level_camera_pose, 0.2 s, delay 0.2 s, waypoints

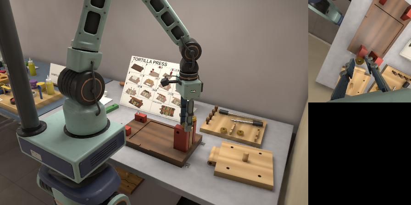R 119 492 796, 1 100 0, -24 0 97, 38. Base. Camera 1500, 0 45 89, 100 0 0
R530623449501600500476500597038 B500500500

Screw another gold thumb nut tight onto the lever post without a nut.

R530623449501600501435500576039
